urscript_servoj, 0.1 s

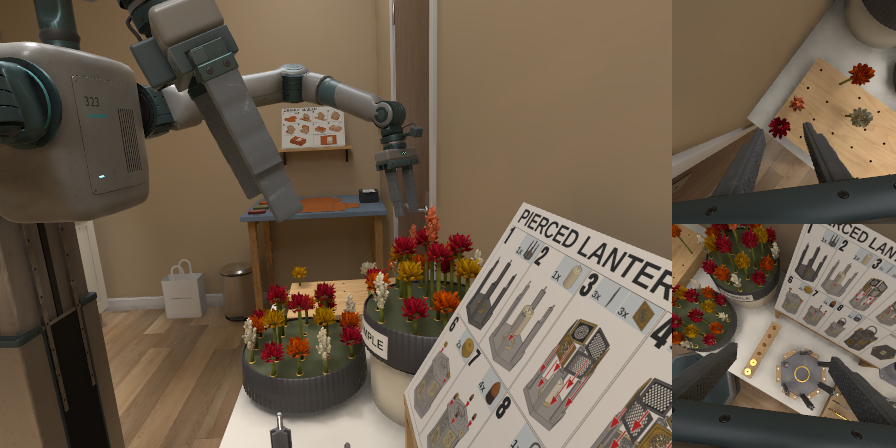R joints 103 79 -83 125 -85 84 -158, 515 -390 418, 34 16 -93, 43 -90 0, 128. L joints 106 42 -123 85 106 -57 -5, 718 310 250, 16 -14 -98, -65 -76 0, 53. Torso joints 842. Base. Camera 613 -779 475, -8 97 -23, 100 7 -5
servoj([1.7987, 1.3720, -1.4520, 2.1847, -1.4834, 1.4603, -2.7553]) # right
rq_move(0) # right
servoj([1.8585, 0.7393, -2.1554, 1.4782, 1.8543, -1.0025, -0.0933]) # left
rq_move(149) # left
set_torso([0.842])
set_base([0.000, 0.000, 0.0000])

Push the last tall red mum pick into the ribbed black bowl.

servoj([1.8540, 0.7456, -2.1525, 1.4566, 1.8544, -1.0059, -0.1140]) # left
set_base([0.000, 0.000, 0.0003])
